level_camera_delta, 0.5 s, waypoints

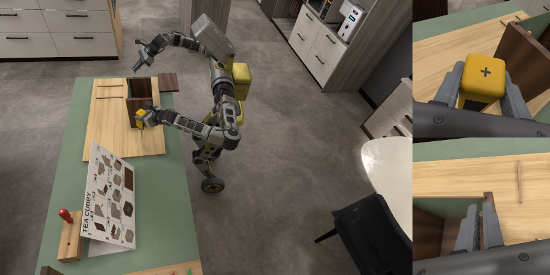R -315 857 1175, -65 71 -27, -39 0 92, 6. L -236 907 864, -75 47 47, 53 0 85, 42. Base. Camera 2019, 8 77 63, 99 -11 0

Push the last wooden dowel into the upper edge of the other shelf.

R497507500500500500494 L500499500500500500490
